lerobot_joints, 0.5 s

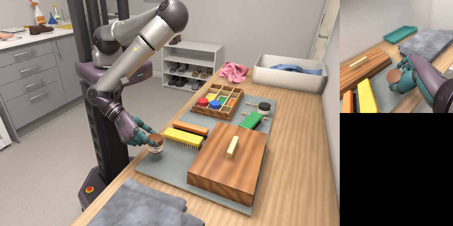R joints -14 71 -51 130 -37 -93 100, 467 -70 907, 39 67 -63, 86 -50 0, 30, tips 15 15 124, 15 75 125, 6 45 63, -10 43 56, -22 42 51. Torso joints 730. Base. Camera 963 -409 1359, -66 55 -51, 64 77 0
{"j1.pos": -14.1, "j2.pos": 70.8, "j3.pos": -50.9, "j4.pos": 129.7, "j5.pos": -37.1, "j6.pos": -93.5, "j7.pos": 99.8, "grip.pos": 31, "thumb_x.pos": 14.9, "thumb_y.pos": 15.1, "thumb_z.pos": 124.2, "index_x.pos": 15.2, "index_y.pos": 75.2, "index_z.pos": 125.2, "middle_x.pos": 6.4, "middle_y.pos": 45.3, "middle_z.pos": 62.6, "ring_x.pos": -10.4, "ring_y.pos": 43.3, "ring_z.pos": 55.6, "little_x.pos": -22.0, "little_y.pos": 41.8, "little_z.pos": 51.1, "t1.pos": 730.1, "forward.pos": 0.0, "left.pos": 0.0, "turn_left.pos": 0.0}

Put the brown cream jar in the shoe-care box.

{"j1.pos": -34.5, "j2.pos": 60.4, "j3.pos": -47.9, "j4.pos": 139.6, "j5.pos": -27.4, "j6.pos": -82.5, "j7.pos": 100.6, "grip.pos": 16, "thumb_x.pos": 16.8, "thumb_y.pos": 33.5, "thumb_z.pos": 121.3, "index_x.pos": 17.1, "index_y.pos": 57.4, "index_z.pos": 121.5, "middle_x.pos": 6.4, "middle_y.pos": 44.5, "middle_z.pos": 63.2, "ring_x.pos": -10.7, "ring_y.pos": 43.6, "ring_z.pos": 55.4, "little_x.pos": -21.6, "little_y.pos": 41.7, "little_z.pos": 51.0, "t1.pos": 730.0, "forward.pos": 0.0, "left.pos": -0.1, "turn_left.pos": 0.0}
